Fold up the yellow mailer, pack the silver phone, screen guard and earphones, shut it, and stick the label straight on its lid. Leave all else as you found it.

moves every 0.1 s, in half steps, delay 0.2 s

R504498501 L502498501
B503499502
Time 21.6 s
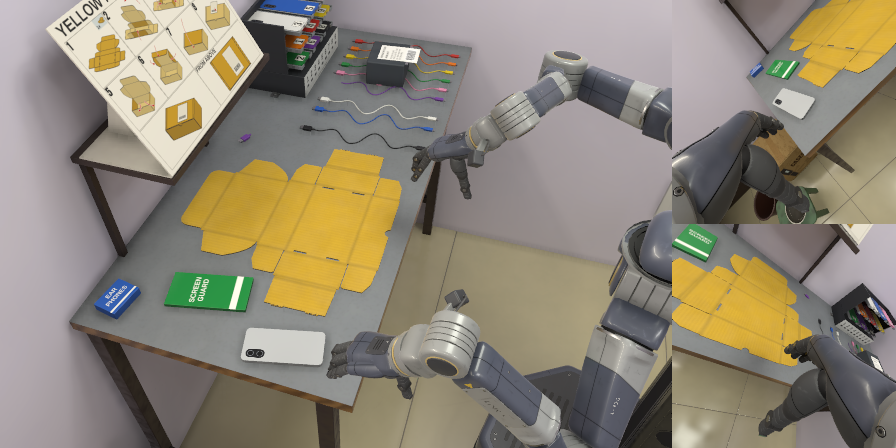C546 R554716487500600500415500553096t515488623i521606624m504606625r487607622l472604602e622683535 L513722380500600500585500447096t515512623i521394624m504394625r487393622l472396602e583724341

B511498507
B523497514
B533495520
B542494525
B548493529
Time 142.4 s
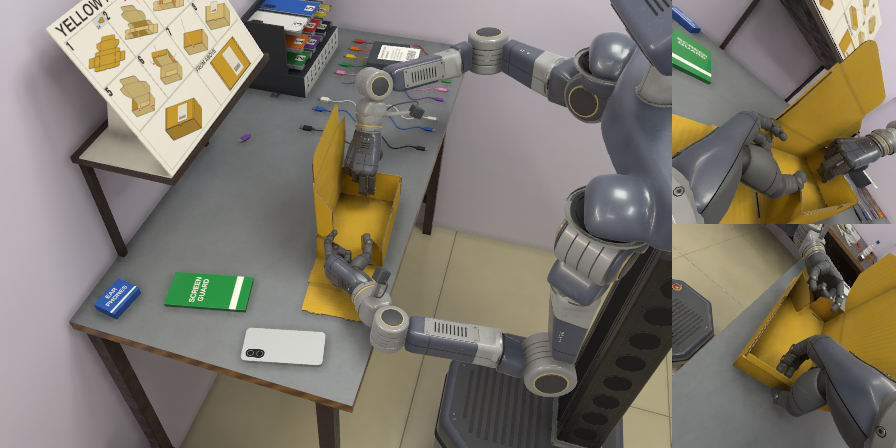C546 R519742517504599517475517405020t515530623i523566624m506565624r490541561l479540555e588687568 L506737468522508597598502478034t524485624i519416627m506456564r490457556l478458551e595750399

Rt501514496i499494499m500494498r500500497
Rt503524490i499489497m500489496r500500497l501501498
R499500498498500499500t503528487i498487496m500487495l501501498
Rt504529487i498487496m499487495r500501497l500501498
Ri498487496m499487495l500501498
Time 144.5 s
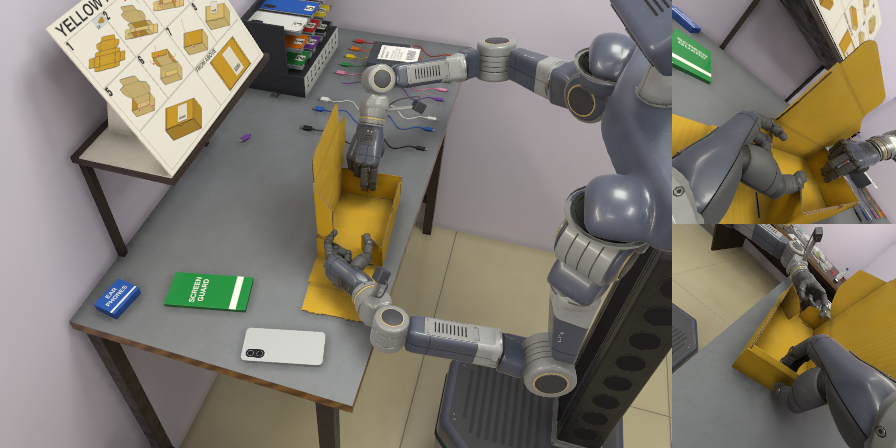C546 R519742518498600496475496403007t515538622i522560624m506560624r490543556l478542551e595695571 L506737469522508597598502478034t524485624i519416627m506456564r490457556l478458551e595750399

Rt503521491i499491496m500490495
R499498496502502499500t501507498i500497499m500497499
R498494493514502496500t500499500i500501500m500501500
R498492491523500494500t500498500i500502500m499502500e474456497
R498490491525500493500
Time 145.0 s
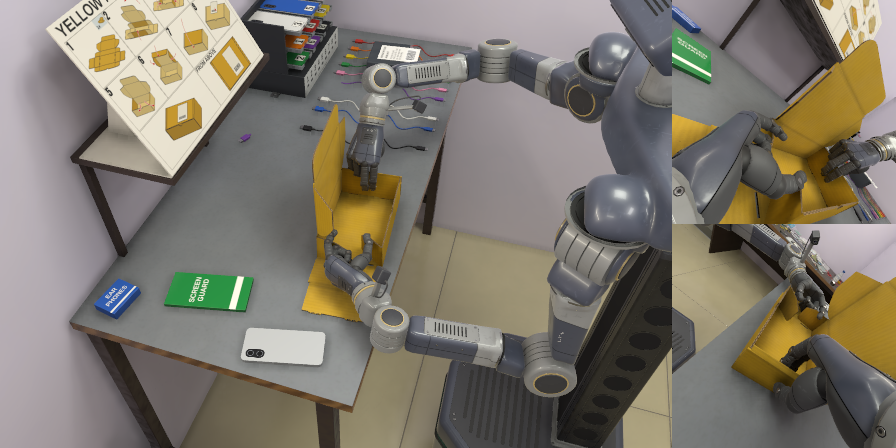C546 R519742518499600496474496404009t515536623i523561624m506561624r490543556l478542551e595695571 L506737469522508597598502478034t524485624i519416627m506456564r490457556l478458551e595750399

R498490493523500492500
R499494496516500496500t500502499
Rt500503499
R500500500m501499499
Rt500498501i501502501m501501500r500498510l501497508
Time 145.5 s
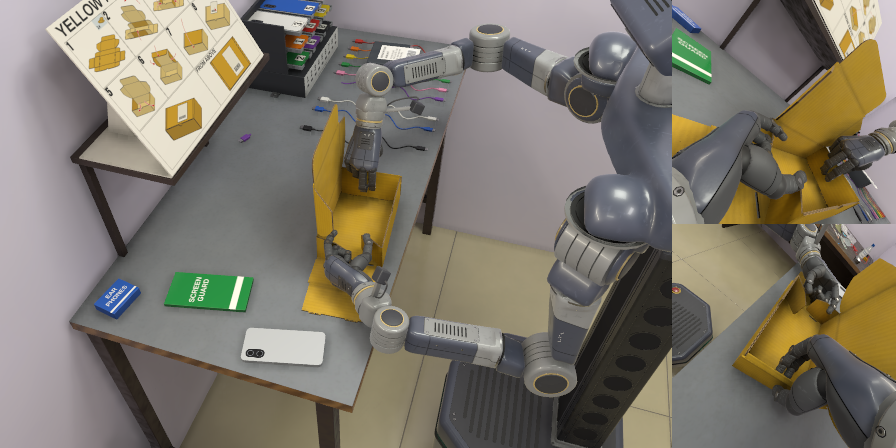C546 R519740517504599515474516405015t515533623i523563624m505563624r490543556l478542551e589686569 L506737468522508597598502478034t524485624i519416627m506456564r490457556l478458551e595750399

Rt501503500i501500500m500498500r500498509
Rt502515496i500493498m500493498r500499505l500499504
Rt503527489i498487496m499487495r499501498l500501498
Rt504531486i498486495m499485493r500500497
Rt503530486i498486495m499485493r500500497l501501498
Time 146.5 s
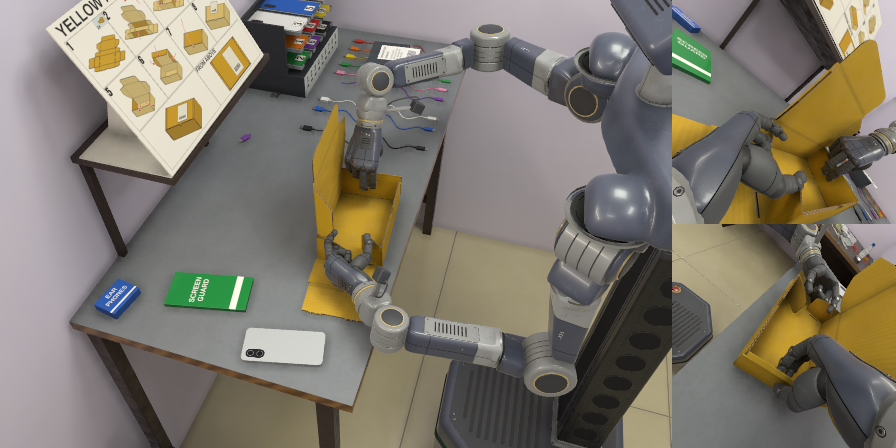C546 R519740518504599515474516405008t515537623i523560624m506560624r490541559l479541554e589686569 L506737469522508597598502478035t524486624i519416627m506456564r490457556l478458551e595750399

R501500496r499501498l500501498
R501500498494500500500
R501498498487500502500
R502498501484500504500
R502498501484500506500
R500498500484500504500
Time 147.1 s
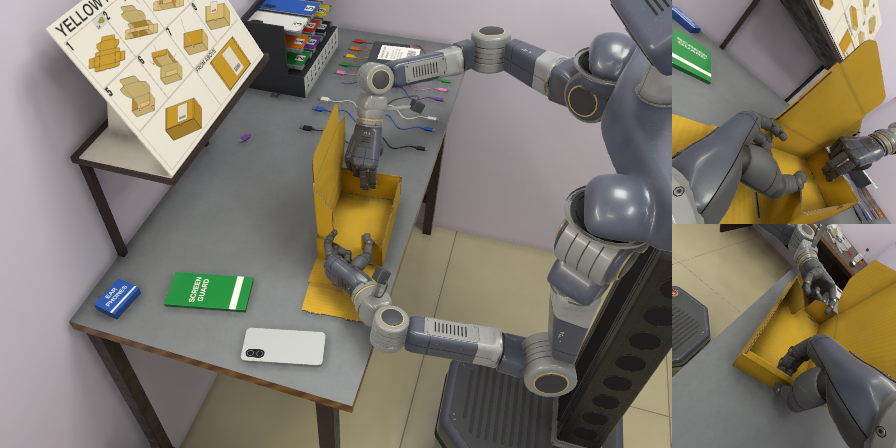C546 R519740518503599510474511404007t515537623i523559624m507560624r490542556l478542551e590688570 L506737469522508597598502478034t524486624i519416627m506456564r490457556l478458551e595750399

R500498500484500504500
R502498501484500504500
R502498501484500504500
R500498500484498504500
R500498500484498504500t504526487m498484491r500501500e512514501
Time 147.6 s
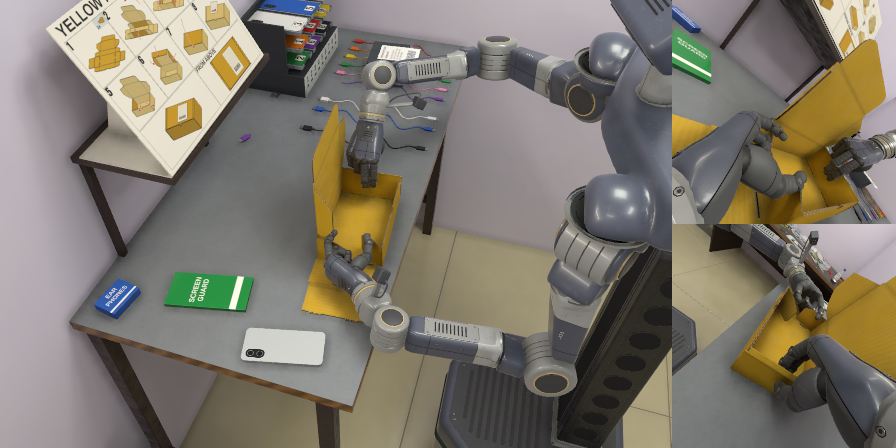C546 R519740518498600495474495404006t515539622i523560624m507560624r490542556l478542551e595694571 L506737469522508597598502478035t524486624i519416627m506456564r490457556l478458551e595750399

R500498500489500503500
R501500498
hold
hold
R498500493516500496500t502519492i499489496m499487494
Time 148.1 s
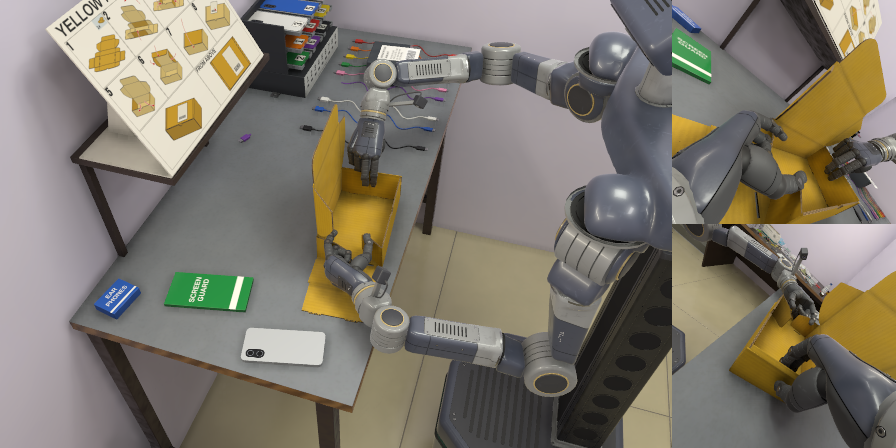C546 R519740518496599485475484405006t515540622i523561624m506561625r490543556l478542551e598698571 L506737468522508597598502478035t524486624i519416627m506456564r490457556l478458551e595750399

R497502489529500492500t501507498i500496499m500496498
R498506487534500491500t500499500i500501500m500501500
R498510487536500492500t500499499i499503500m500503500
R500516487536500490500t500499499i500504500m500504500
R499518489534500489500t500500499i500504500m500504500e460454480
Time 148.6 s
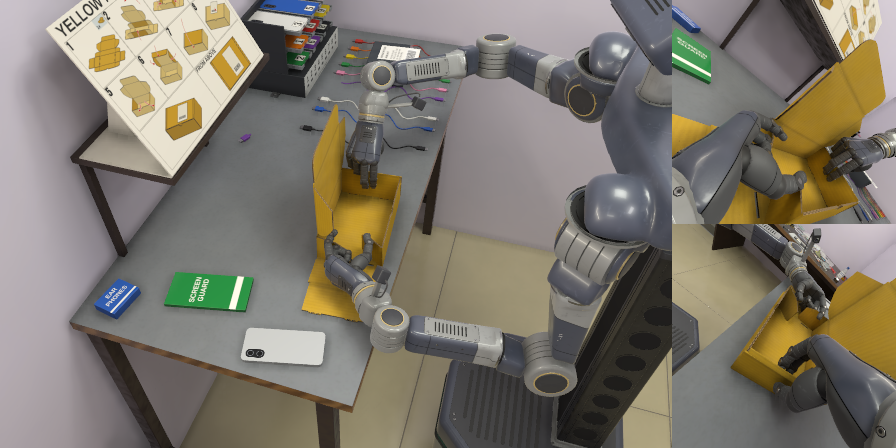C546 R519740518500600502474502403009t515536623i524560624m507561624r490543556l478542551e593691571 L506737469522508597598502478035t524486624i519416627m506456564r490457556l478458551e595750399

R498516493531500492500e459462476
R497514495529500494500t501503499e466474475
R498514493527502493500e466476473
R498514493523500494500t501504499
R499510496513500498500t500498501i500502501m500501501r500497510l501497509
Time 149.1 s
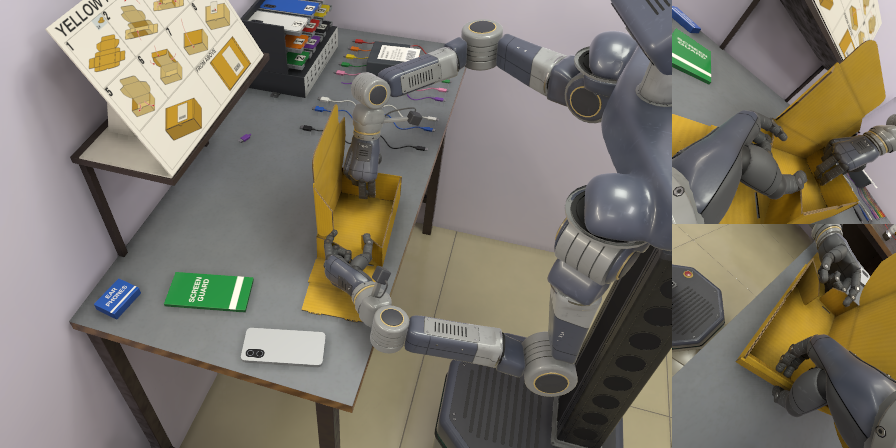C546 R519744517508594532476533409019t515532623i523566625m507566625r490543556l478542551e582681565 L506737469522508597598502478034t524485624i519416627m506456564r490457556l478458551e595749399

R501506498504500499500t500503500i500501500m500499500r500497509l501497508
R501504498t500509499i500498500m500496499r500499505l501499504
Rt501515497i500495499m499494498r500500497l501501498
Rt501517496i499493499m499493498r500500497
Rt503525491i498488497m499487495r500500497l500500498
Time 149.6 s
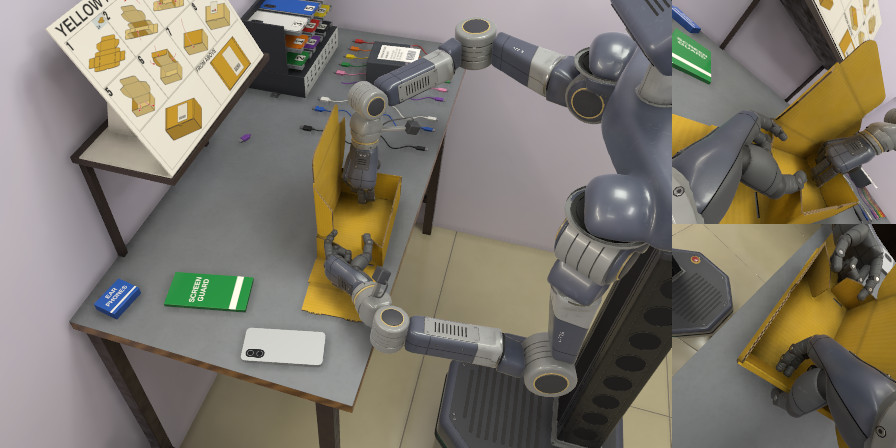C546 R519745517511590542476544413023t515529624i523567625m507567625r490540564l479539558e578678562 L506737469522508597598502478034t524485624i519416627m506456564r490457556l478458551e595750399

Rt504530487i498484495m499483493r500501497l500500498
Ri498484494m499483492l500500498
Ri498484494m499482492r500501497l500501498
R498500493m500483492l500501498
Ri499486495r500501498
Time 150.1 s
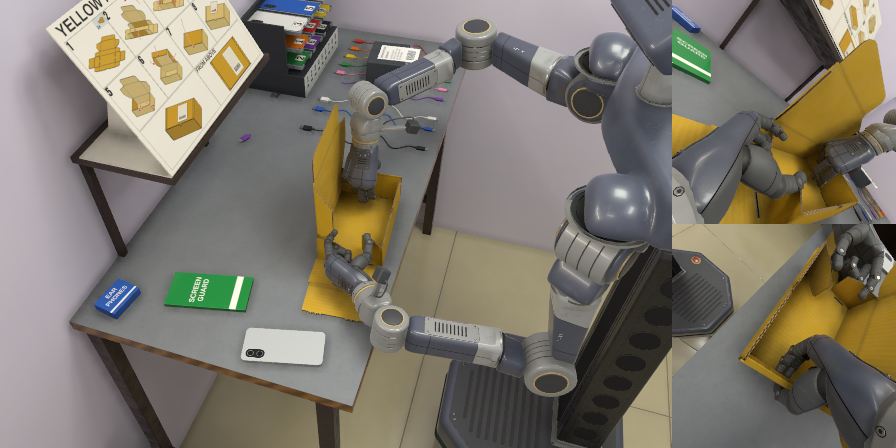C546 R519746517511590542477543413013t515536622i523563625m506565625r490541559l479540554e579679562 L506737469522508597598502478035t524486624i519416627m506456564r490457556l478458551e595750399

hold
Rt503526488r500501499l500501499
R500500492
hold
R500500494
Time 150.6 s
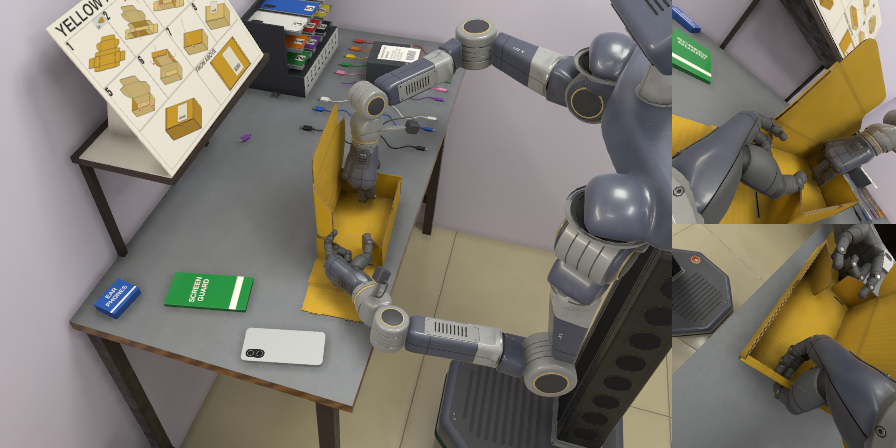C546 R519746518511590542476543413010t516537622i524562624m507563625r490542557l478541552e579679562 L506737469522508597598502478035t524486624i519416627m506455564r490457556l478458551e595750399

hold
R500498494498500499500
R502498494494500500500t502525489r500501499
R501498496491500502500
R501496496491498502500t502527488i498485495m499483491
R501496496491498502500
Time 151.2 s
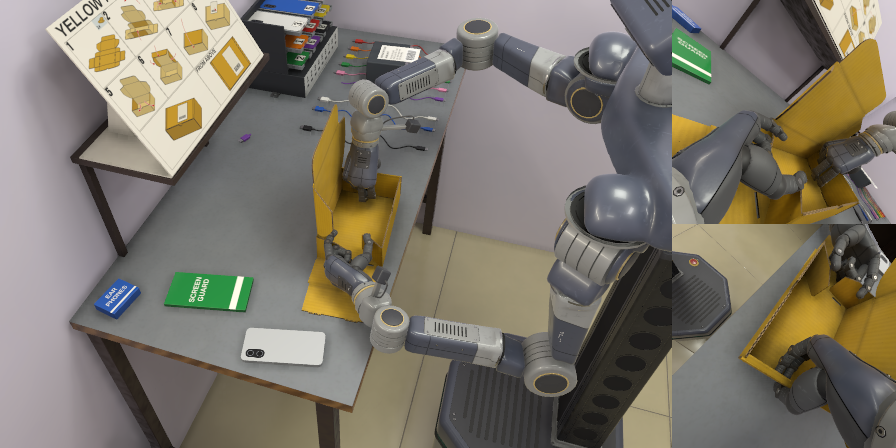C546 R519746518511592539476540412009t516538622i524561624m507562625r490543556l478542551e580680563 L506737468522508597598502478035t524486624i519416627m506456564r490457556l478458551e595750399

R501496498493500502500
R501496498495500503500
Rt502529487i497488496m498485492
hold
hold
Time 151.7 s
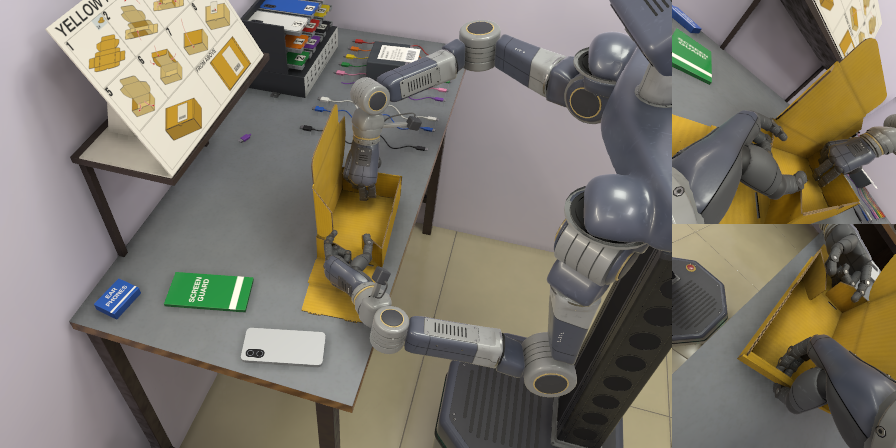C546 R519746517508594534476535409008t516536622i524560624m507560625r490544556l478542551e582682565 L505737468522508597598502478035t524486624i519416627m506456564r490457556l478458551e595750399

hold
R498498499498502501500
R498500499
R500504500495502503500
R500506500
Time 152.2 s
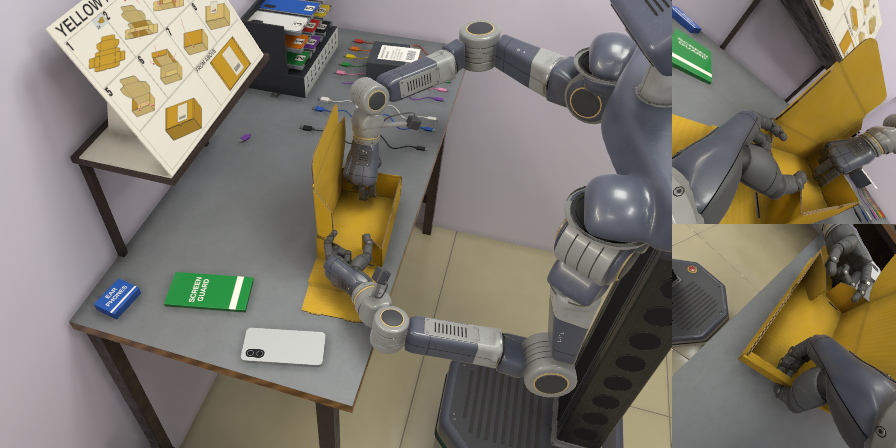C546 R519746517509594534477535409008t515537623i523560624m505560625r490544556l478542551e582682564 L506737468522508597598502478035t524486624i519416627m506455564r490457556l478458551e595750399

R500506500495502503500
R500508500495502503500
R500512500493502502500
R500514500
R499516502495500503500t503531485i499490496
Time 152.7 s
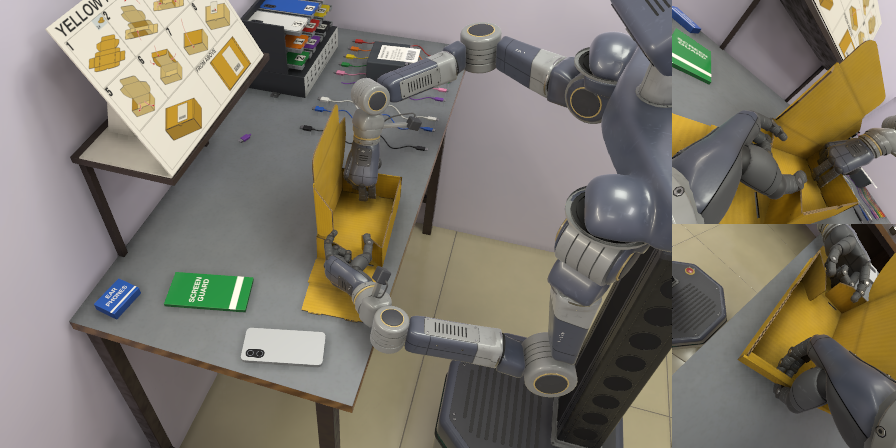C546 R519747517509595532476533409008t515536623i523558624m505559625r490544555l478542551e583683565 L506737468522508597598502478034t524485624i519416627m506455564r490457556l478458551e595750399

R499518502
R499516502496502501500i499492497m500490494
hold
hold
R499516502498502499500t503532484
R499518502503502497500
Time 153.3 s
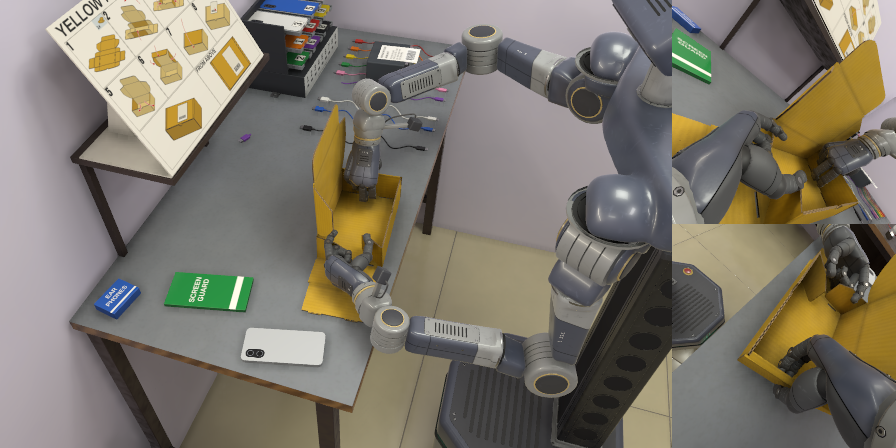C546 R519748517507595530476531408006t515535623i523556623m506557623r490544555l478542551e583684565 L506737468522508597598502478034t524485624i519416626m506455564r490457556l478458551e595750399

R500518500505502497500
R498518499507502498500t505531485i498491496
R499520498507502496500
R499520498507502496500e488494490
hold
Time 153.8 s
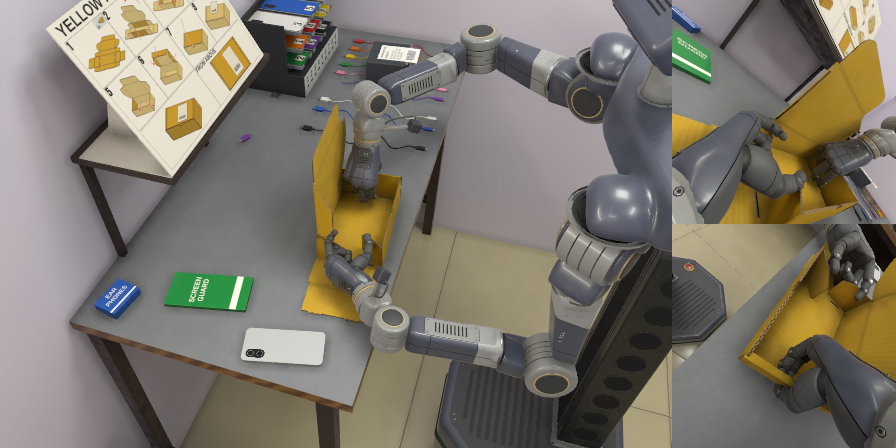C546 R519748517508594534476535410005t515536623i523556623m506556622r490544555l478542551e582683564 L506737469522508597598502478034t524485624i519416626m506455564r490457556l478458551e595750399

hold
hold
R499512498502498499500t502516494i500496498m500496498
R499508498501498498500t500499500i500499500m500499500
R499502498500500500500i499500500m499500500
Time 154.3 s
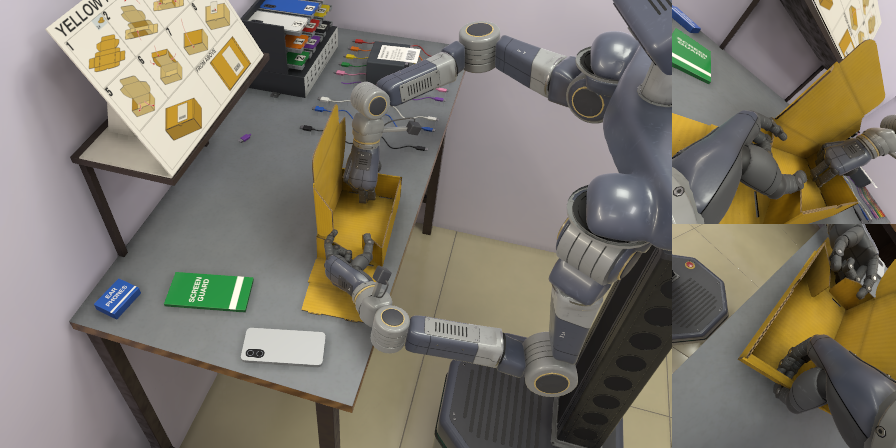C546 R519748517509593536475537410005t515536623i522556622m506556622r490544555l478542551e581682564 L506737469522508597598502478035t524485624i519416626m506455564r490457556l478458551e595749399

R500496500500500500500t500501500i499500500m499500500
R500496500500500500500m500500499
R500498500i500499500m501499500
R500498500t500502500i502506502m501504503r500497510l501497508
R500496500500500500500t501506499i502504502m500502502r500497508l501498506
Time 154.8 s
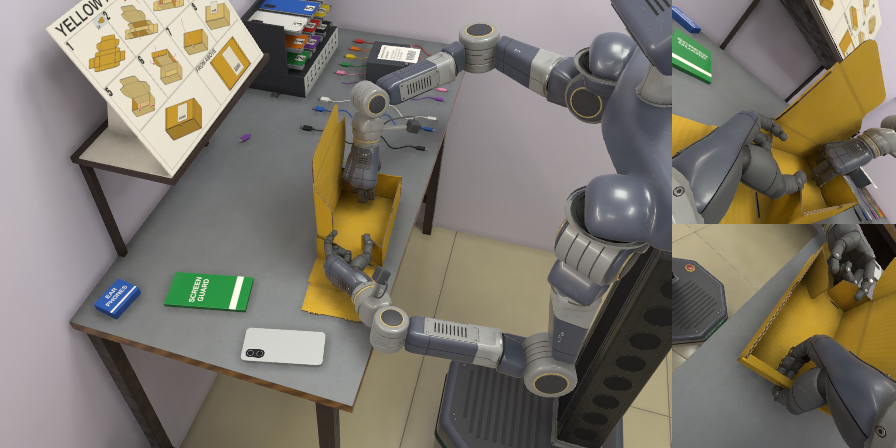C546 R519748517509594534476535410010t515532624i521557623m505557622r490544555l478542551e582682564 L506737468522508597598502478034t524486624i519416627m506456564r490457556l478458551e595750399

R501488502493500502500t501507499i501502501m500500501r500499503l501500502
R501480502484500504500t501505499m500497499r500500497l501501498
R503476505478500504500t500503499m500498499r500500497
R504478509476500505500i500501500m500500501r500500497l500500498
R501482511472502509500t500505499m500502501r500499498l500500499e536524521
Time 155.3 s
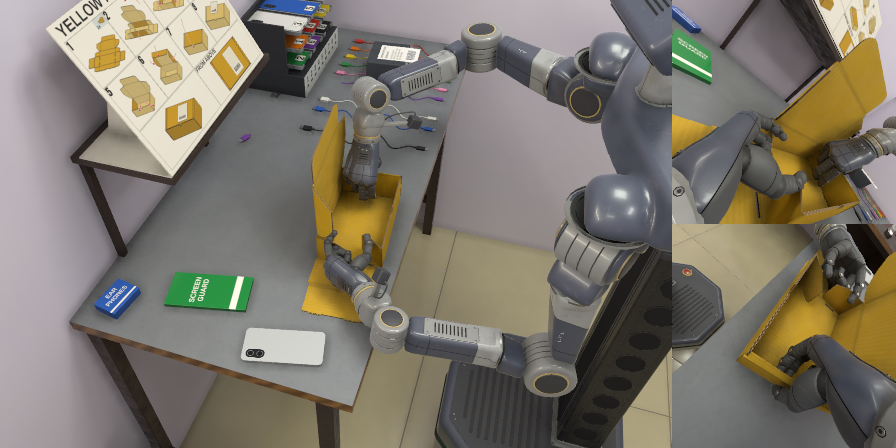C546 R519745516507596529476530408012t515533624i523561625m506559624r490542562l479540555e584683566 L505737468522508597598502478035t524486624i519417627m506456564r490457556l478458551e595750399

R501486511468504509500t500502500i501501501m500504502r500498503l500499502e540534520
R502488513464504510500t500505499l500499503e542540519
R502490515466504509500t500508498m500502500r500497502l500499503
R500492513477502506500t500510498r500497501l500500502
Rt500510498r500496501l500500502
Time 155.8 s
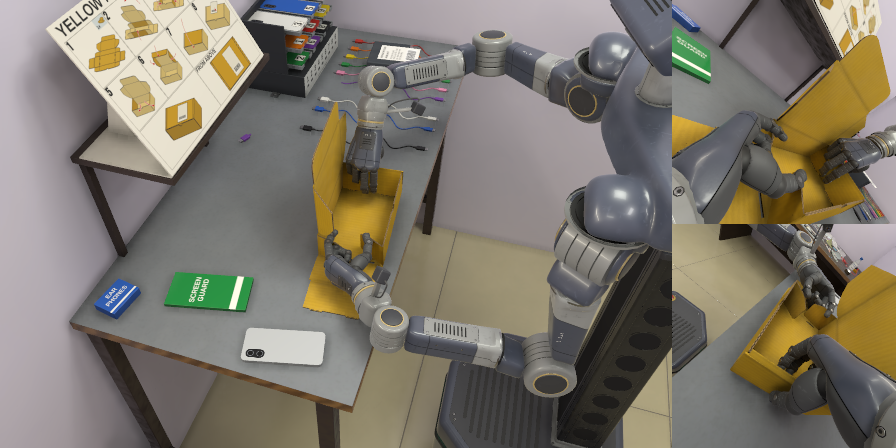C546 R519741516501600503475503403022t515525626i524562625m506562626r490543567l479539556e592691570 L506737469522508597597502478032t525484624i519417627m506455564r490457556l478458551e595750399

Rt500508498r500497501
Rt500507498l500500502
Ri499498499m500498500
Rt500508498r500499500
R500500494i499498499
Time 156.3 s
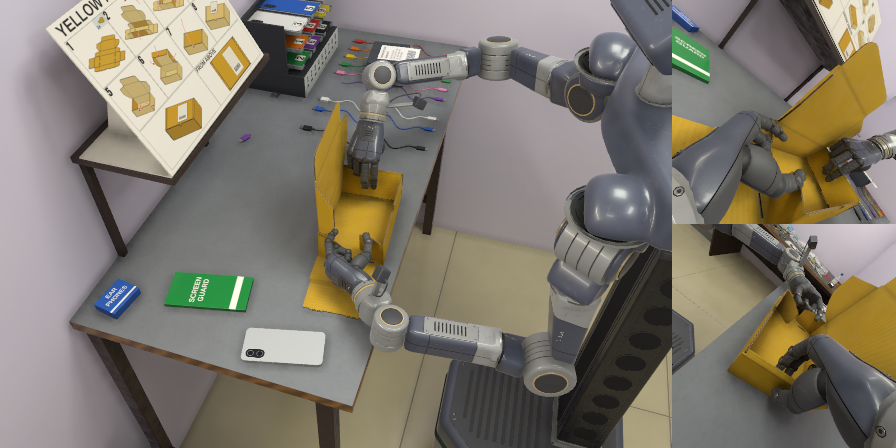C546 R519740518498600494475493403019t515529625i524563626m506563625r490539567l478539559e596694571 L506737469522508597597502478032t524483624i519417627m506455564r490457556l478458551e595750399

Rt500509498
R500500494i500498500
Rm500498499
Rt501510497r501501500
Rt501511497
R500500494502500499500t501507497i500503499m500503499r500501499
R501500496511502497500t501506498i500504500m500504500r500501499
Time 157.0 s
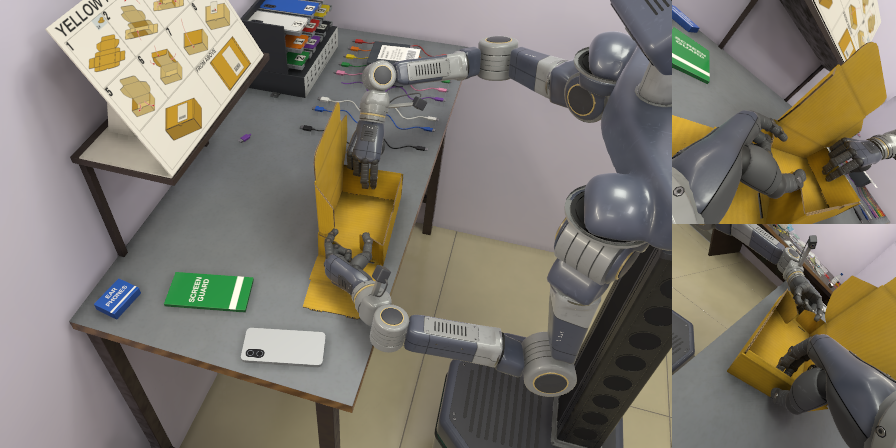C546 R519740518498600494474493404018t515529625i524562625m506562625r490538567l478539560e596694571 L506737469522508597597502478032t524483624i519417627m506455564r490457556l478458551e595750399

R503502497518500495500i500505500m500505500r499502499
R504504495523500494500t500505498
R502506494527500493500t501503499i500502500m500502500
R500508492529500492500t501502499
R498510491532500491500t501501499e462460481
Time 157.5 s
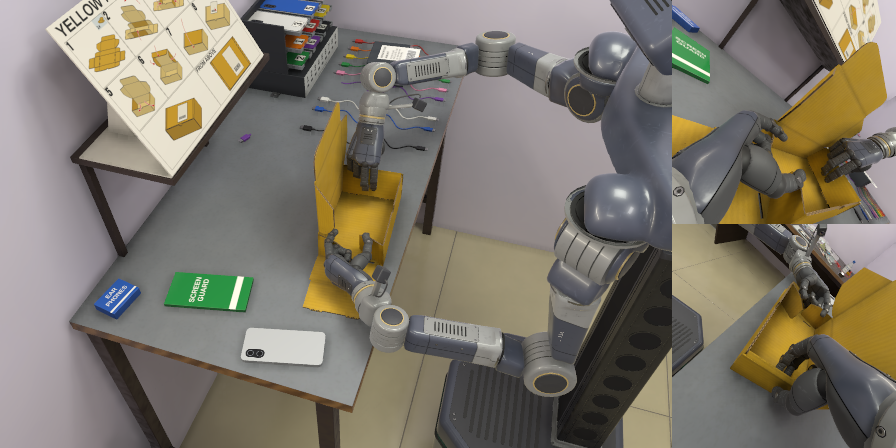C546 R520741518501600505474506404021t514531624i524567625m506567625r490541566l478539560e593690571 L506737469522508597597502478032t524483624i519418627m506455564r490457556l478458551e595750399

R498512491532500491500t501501500i500499500m500499500r500499500e459462476
R498512493529500492500l501500499e464470475
R498514493527500493500t501506499i500497499m500497499r500500498l501500498e464472473
R499510496522500496500t501512498i499495499m500495499r500500497l501500497e471480477
R499506496t501512497m500496499r500500497
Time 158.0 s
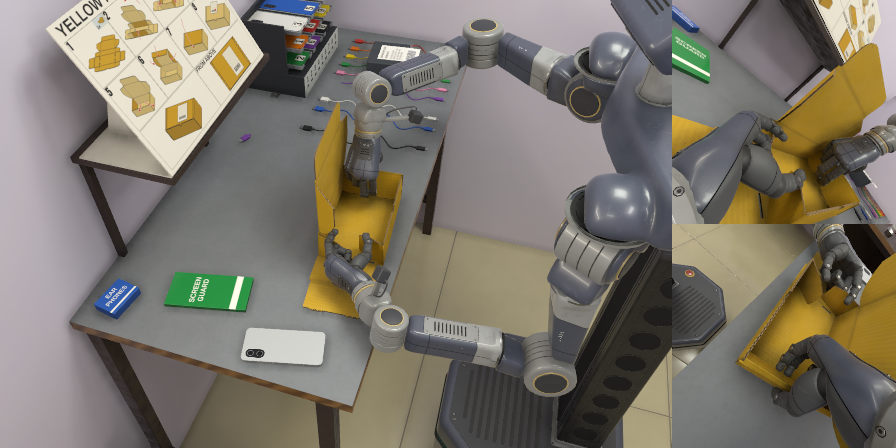C546 R520744518509594533476535409023t515529624i524568625m506568625r490540566l478539560e583680565 L506737469522508597597503478032t524483624i519418627m506455564r490457556l478458551e595750399

Rt500510498i500498500r500500497l501500497
Rt500507498m500498499r500500497
Rt500505499i500499500m500499499l500500498
Rt501513496i499496498m499495498r500501497l500500498
Rt502525491i499490497m499490496
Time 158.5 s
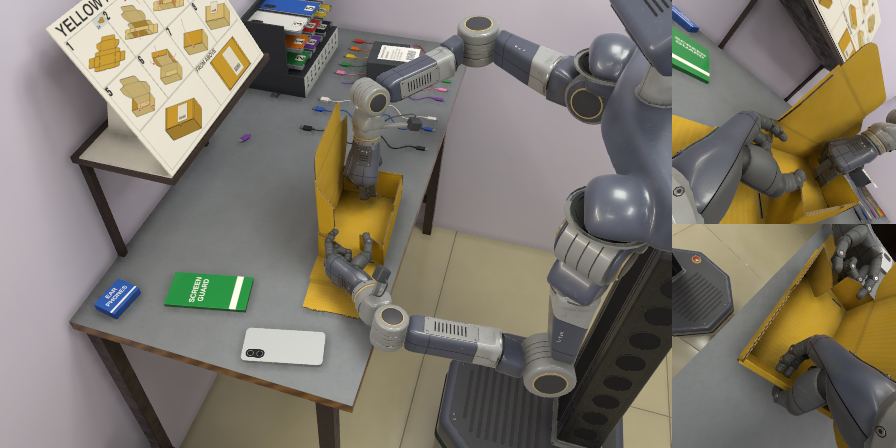C546 R520745519511590542476543413019t515532623i524565625m506566625r490540561l479539556e580678563 L506737469522508597597503478032t524483624i519417627m506455564r490457556l478458551e595750399

R499504496501500498500t503532486i498486495m499487494r500501498l500501498
Rm500488495r500501498
Rm500488495l500501498
Rt503527488r500501498
R499502489l500501499
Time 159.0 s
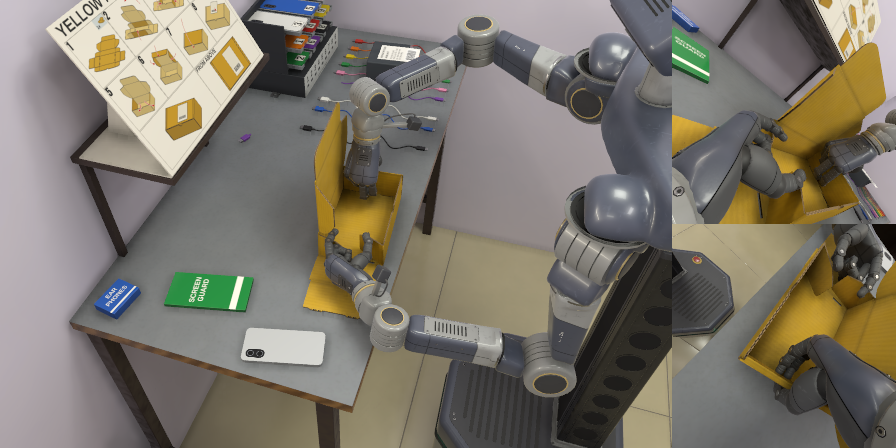C546 R520745519512590542476543413011t515536622i523561624m506563623r490541558l478540553e580678563 L506737469522508597597503478032t524483624i519417627m506455564r490457556l478458551e595750399

Rr500501499l500501499
hold
hold
R498502491
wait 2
R500502492
R500504492 L499512496
R500508492500500500500 L501506496
R500512492t502526488i499490497 L501500496
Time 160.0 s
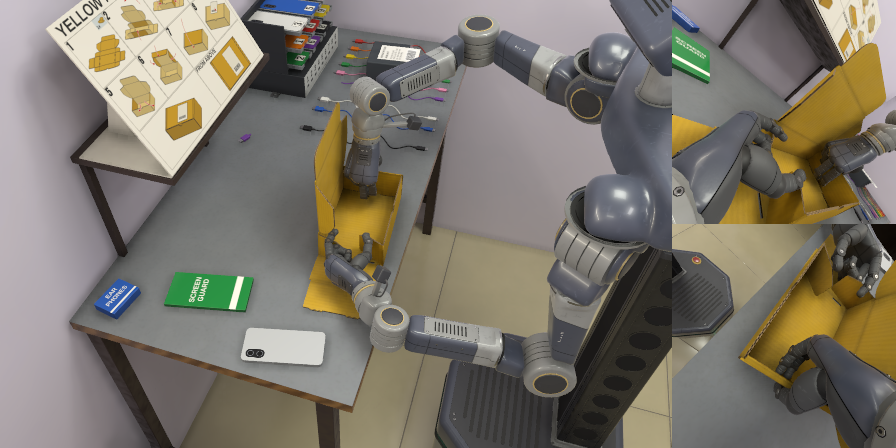C546 R520745519511590541476543413010t515537622i523561623m506562623r490542556l478542551e580678563 L506737469522508597597502478032t524483624i519417627m506455564r490457556l478458551e595750399

R500514492500500500500 L502496494e500494494
R500514494498500499500 L502492494
R501516496t502527487i499493498m499492497 L503488497
R501518496500498500500 L501490490
R501518496500498500500t505527487i499492497m499492497 L497494474
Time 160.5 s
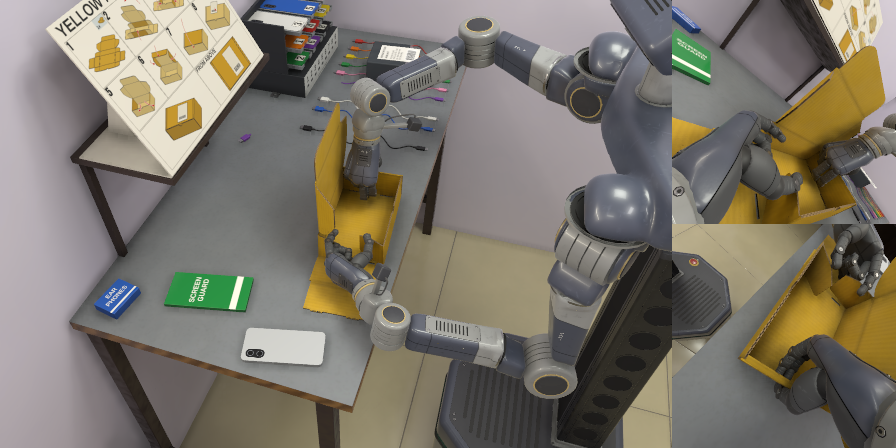C546 R520746519511591539475540412006t515537622i522558623m506559621r490542556l478542551e581679564 L506736468522509597598501478034t517486624i515417626m506455564r490457556l478458551e595750398

L492496462m500500499
R501518498 L491498466t499508500i500494499m500501510r500502510l501503508
R501518498 Lt499504501i500498500m500501509r500502509l501502507
Lt499499501i500503500m500500504r500501504l500501503
Lt500496500m500500497r500500497l500500498
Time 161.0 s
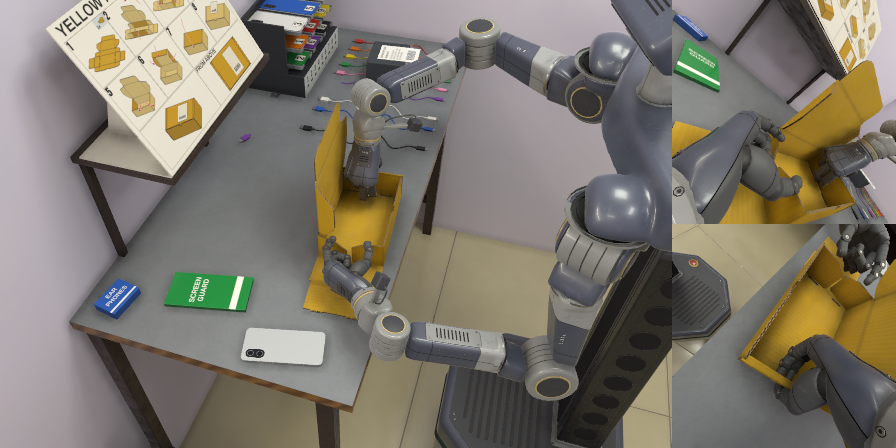C546 R520747519510592538476539411006t514536622i522556622m505558621r490542556l478542551e581680564 L505734462522509597598501478040t515490624i515414626m506457569r490459561l479461555e594749397

R500500500500500500500 L500500500m500500497r500500497l501500497
Lm500500497r500500497l501499498
Lm500500497r500500497l501499498
Lm500500497l500500498
Lm500500497r500499498l500500498
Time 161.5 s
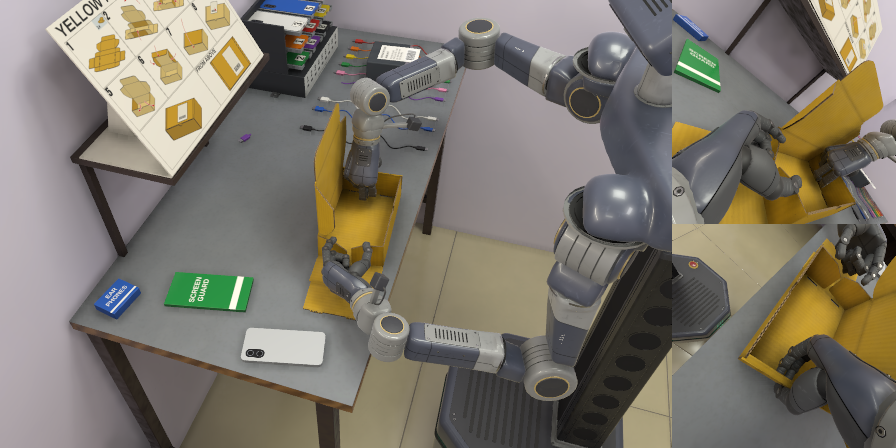C546 R519746518510592537476538411006t515537622i522557622m505558621r490543556l478542551e582680564 L505734462522509597598501478035t515487624i515419626m506456568r490459560l479460555e594749397

R502506501 L501500496m500499498r500499498l500499498
R504516501504502499500 L499500489m500499498l500499499
R506522502507502498500 L497500480499502502500r499499499l500499499
R505524504 L495496476495506503500
R505526504 L491490474491512504500r499499499
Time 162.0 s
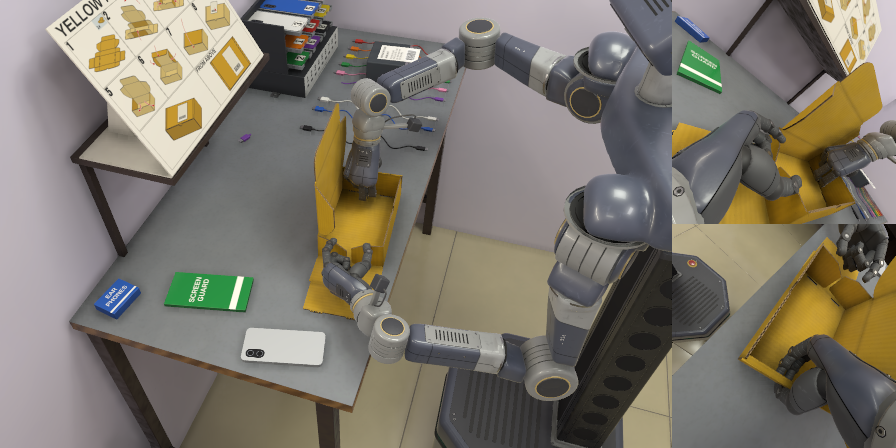C546 R519747518510592538475539411006t514536622i522556622m505558621r490543556l478542551e582680564 L505734460522509597597501478035t515487624i515419626m506456564r490459557l479459552e594749397

L492482479486518506500
R507526506502500499500 L492478485483522510500
R507526506 L493476488481524509500
R507526506503500497500 L495474488481524509500
R507526506 L496474486481524509500
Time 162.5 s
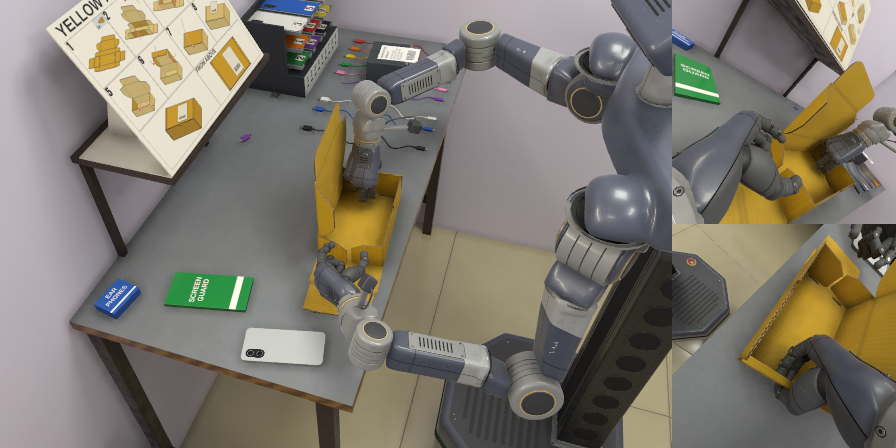C546 R519748518509592538475539411006t515536622i522556622m505557620r490543556l478542551e582681564 L503730454536522591593503463035t515487624i515419626m506455564r490458556l478459551e584746387

L496476486481524509500
R507526506 L493476488480524511500
L495478490483522510500
hold
L500496500
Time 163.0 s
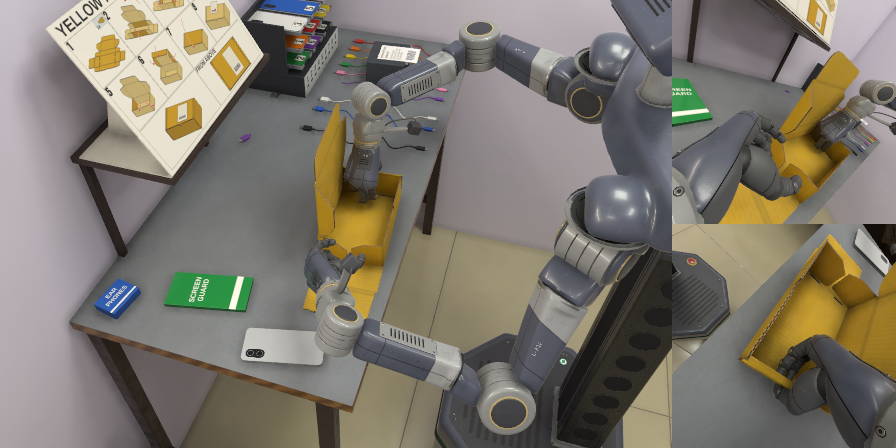C546 R519749518509592538475539411005t515536622i522555621m505557620r490543556l478542551e582682564 L502724449552542575581503442035t515487624i515419626m506455563r490458556l478459551e567735376

L501500502500500500500
hold
L499500502
hold
Lt508496501i501494499m500501502
Lt534478497i502479497m499502521r500503509l500500501
Lt552456484i506458488m498476554r499498539l501503519
Lt546437466i508449476m497422555r495458562l494485546
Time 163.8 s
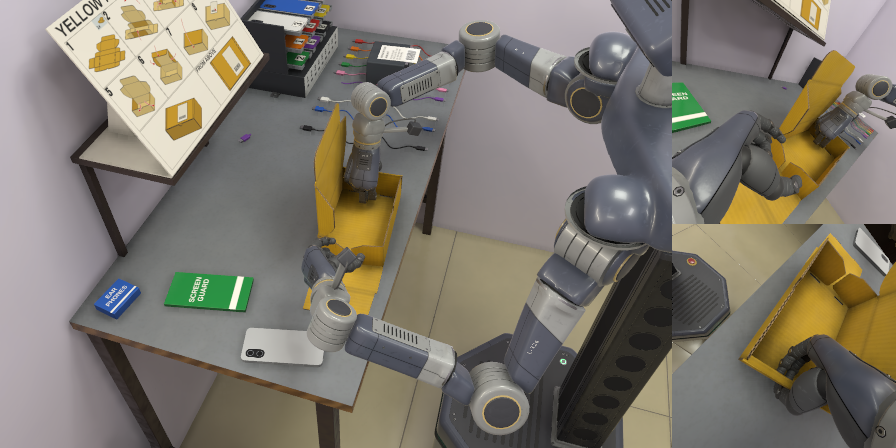C546 R519749518510592538475539411005t515536622i522556621m505556620r490543556l478542551e582682564 L502723449554544572580502439035t517487624i515418626m506456564r490458556l478459551e563733374

Lt513431455i509461476m499391516r494402537l485441547
Lt490449464r494404506l479417515
Lt488476482l483437491
Lt491493497i501500500m500494495r499487491l495475487
Lt495504507i502509508m500535519r501512508l500496497
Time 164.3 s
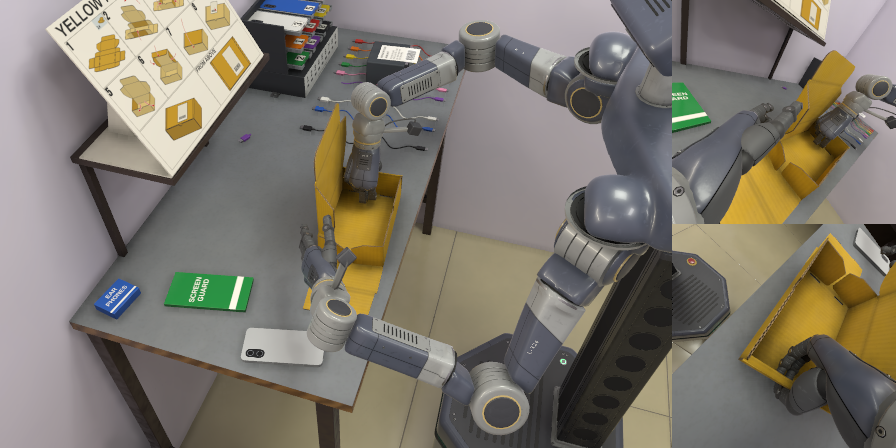C546 R519749518510592538475539411005t515536622i522556621m505556620r490543556l478542551e582682564 L502723449554543572580502439033t568407581i525360601m504358612r484377614l464409605e563733374

Lt488511514i503518515m501589511r503560516l506528514
Lt481518516i503523517m501604467r506594485l515569502
Lt478516510i502518512m501571440r506581446l517577469
Lt483511505r504541444l510550452
Lt491505501i499509504l505514464
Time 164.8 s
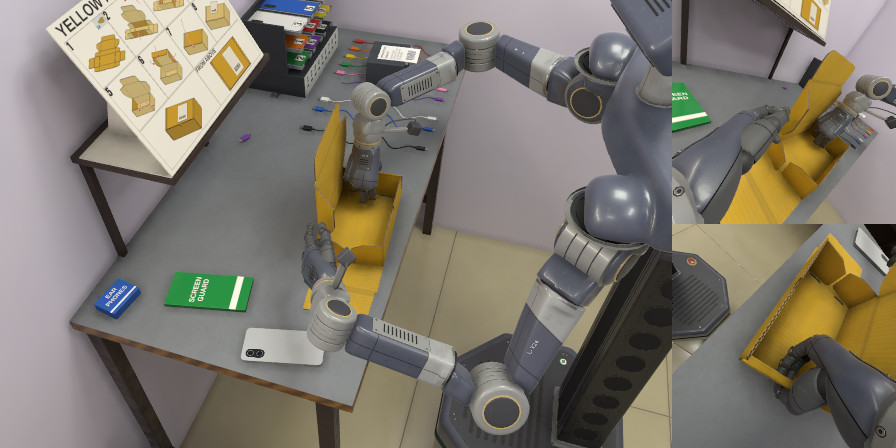C546 R519749518510592538475539411005t515536622i522556621m505556620r490543556l478542551e582682564 L502723449554543572580502439000t550410590i529375613m505436616r486422619l467414605e563733374

Lt498503500m500499494l503499485
L502500501t500502500r500499495l502499495
L531500494491494510500l501499497e531510488
L568502487476486524500
R507522506502500499500 L585502494470480531500
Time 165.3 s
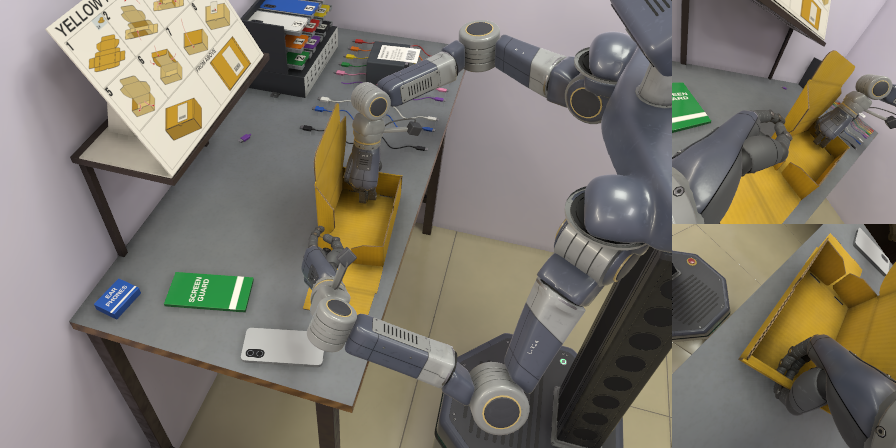C546 R519749518510592538475539411005t515536622i522556621m505556620r490543556l478542551e582682564 L502723449554544572580502440000t533421594i529390621m505460564r490463562l478463556e563733374

L582500513468480530500
L569500543469480527500
L556500566468478524500
L549502581469478522500e486506521
L548502585469478522500
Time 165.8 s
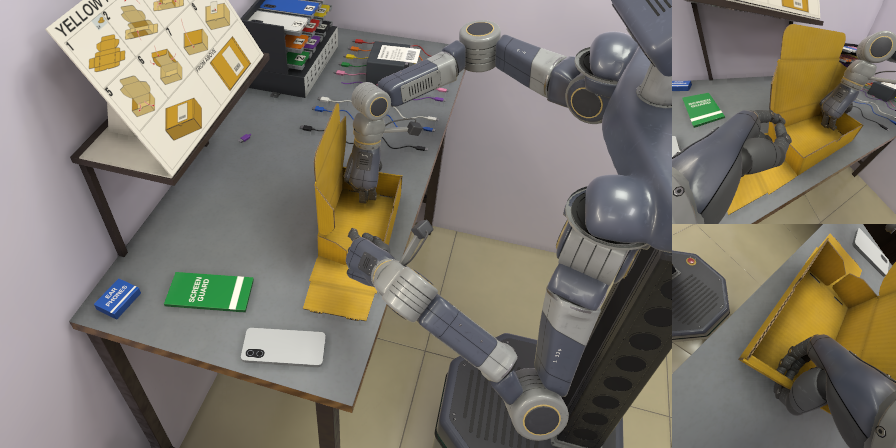C546 R519749518509592538475539411005t515536622i522556621m505556620r490543556l478542551e582682564 L521725451527572564588509453000t533422594i529390621m505459564r490462559l478463555e582741377

L544500579471478521500
L538500571475480520500e406476537
L534502568478480519500e398468558
L534506570478482517500e402466588
L532508576479486515500e419466608
